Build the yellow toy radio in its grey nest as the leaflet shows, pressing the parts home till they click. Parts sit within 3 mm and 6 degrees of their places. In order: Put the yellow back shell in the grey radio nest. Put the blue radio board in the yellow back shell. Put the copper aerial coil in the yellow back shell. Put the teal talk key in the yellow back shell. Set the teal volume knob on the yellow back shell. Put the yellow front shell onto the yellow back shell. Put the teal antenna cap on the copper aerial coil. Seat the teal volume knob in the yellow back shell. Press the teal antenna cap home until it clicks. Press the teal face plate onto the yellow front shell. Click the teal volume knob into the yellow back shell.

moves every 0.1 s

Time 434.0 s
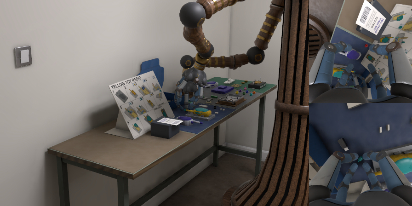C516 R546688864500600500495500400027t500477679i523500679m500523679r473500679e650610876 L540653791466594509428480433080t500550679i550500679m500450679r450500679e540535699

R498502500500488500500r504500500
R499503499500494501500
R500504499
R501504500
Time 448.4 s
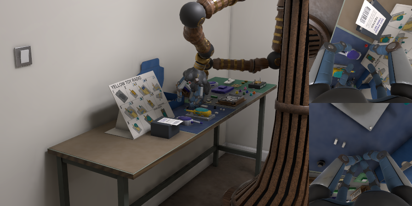C516 R562689882482597519434474571005t500487679i525500678m500512679r475500679e679617870 L540653791466594509428480433080t500550679i550500679m500450679r450500679e540535699

R501501500
R501501500
R502501501
hold
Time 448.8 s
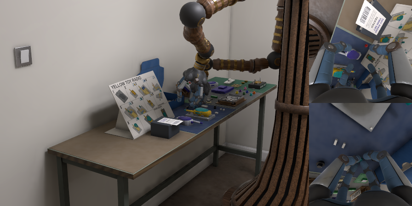C516 R562689882482597519434474571005t500487679i525500678m500512679r475500679e679617870 L540653791466594509428480433080t500550679i550500679m500450679r450500679e540535699

R501500500m499501501
hold
Rt500501499m499502501
Rm499500500
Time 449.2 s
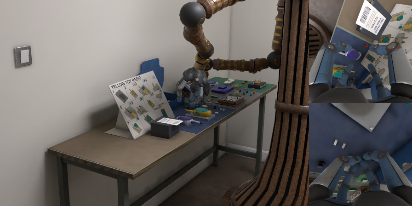C516 R562689882482597519434474571006t500488679i525500678m500513680r475500679e679617870 L540653791466594509428480433080t500550679i550500679m500450679r450500679e540535699

R501499501498501499500m500499499
R500499502497502497500m500498498
R499499502495503495500m501497498
R499499502494503495500t500499501m502497498
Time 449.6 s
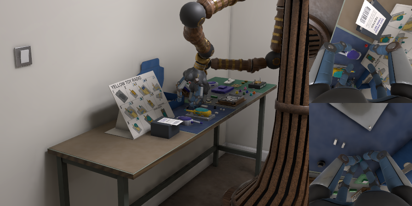C516 R562689882487598515435480574004t500488678i525500678m499512678r475500679e676617871 L540653791466594509428480433080t500550679i550500679m500450679r450500679e540535699

R499499502493503494500
R500499503493504494500t500499502
R499499503492504494500m501499501
R499500503492504494500t500501500m500501502
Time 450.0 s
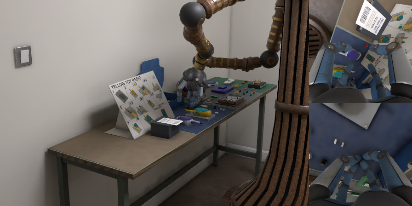C516 R561689883496600505438494578004t500487680i525500678m501511678r475500679e669616873 L540653791466594509428480433080t500550679i550500679m500450679r450500679e540535699

R499500503492504494500t500501499m499503503
R500500503492504494500t500501497m498504502
R499500504491504494500t500501497m497504502
R500501504491504494500t500500497m497504501
